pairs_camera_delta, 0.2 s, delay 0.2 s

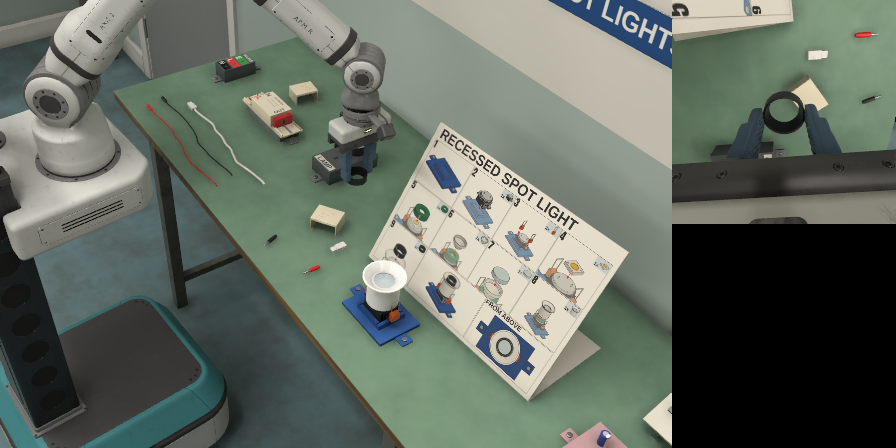R 40 -104 1504, -4 74 67, -83 35 -44, 41. Camera 1086, 4 -74 -67

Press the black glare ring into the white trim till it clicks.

position x=+24 y=+80 z=-86 rotation rx=-0.3 ry=+0.0 rz=+0.0 grip=-10
